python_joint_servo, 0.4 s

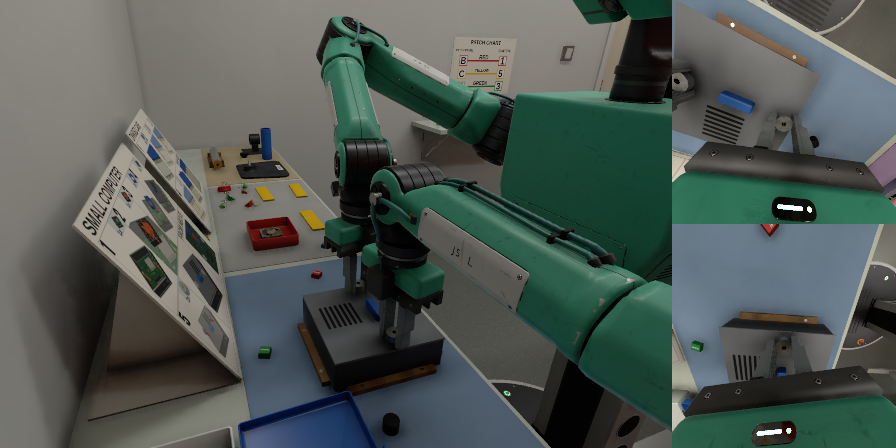R joints 120 24 -122 114 -71 63 154, 496 -73 68, 0 0 -100, -97 -24 0, 22. L joints 86 29 -84 112 88 -95 -83, 497 63 67, 0 0 -100, -24 97 0, 23. Torso joints 507. Base. Camera 735 456 430, -32 -86 -40, -94 34 1
right.servo_j([2.089, 0.411, -2.137, 1.982, -1.238, 1.092, 2.688])
right.gripper.move(0.022)
left.servo_j([1.510, 0.509, -1.468, 1.963, 1.542, -1.655, -1.448])
left.gripper.move(0.023)
torso.move(0.507)
base.move(0.000, 0.000, 0.000)

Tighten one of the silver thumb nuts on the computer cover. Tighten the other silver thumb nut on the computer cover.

right.servo_j([2.088, 0.411, -2.136, 1.981, -1.237, 1.093, 2.687])
right.gripper.move(0.050)
left.servo_j([1.512, 0.505, -1.471, 1.962, 1.541, -1.660, -1.446])
left.gripper.move(0.053)
